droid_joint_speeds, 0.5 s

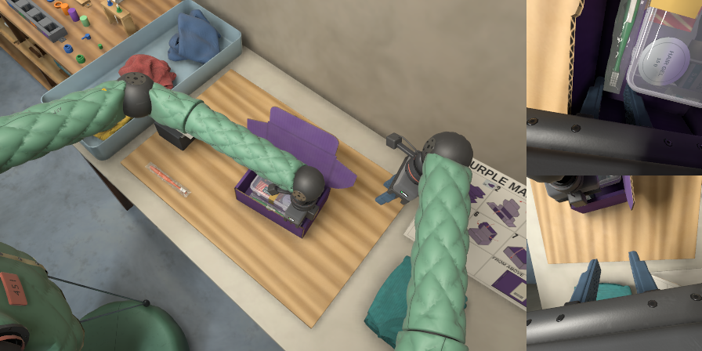R joints 88 52 -86 82 106 -91 -72, 864 -371 262, -16 28 -95, 97 24 -10, 40. L joints 73 5 -92 80 79 -84 -2, 739 -223 33, -9 -2 -100, 97 22 -9, 28. Torso joints 700. Base. Camera 376 -477 1108, 32 35 -88, 72 -69 -1

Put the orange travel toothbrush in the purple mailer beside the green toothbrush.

[0.00, 0.00, 0.00, 0.00, 0.00, 0.00, 0.00, 0.63, 0.15, 0.03, 0.08, 0.10, 0.13, -0.13, 0.05, 0.74, -0.001, 0.000, 0.000, 0.000]
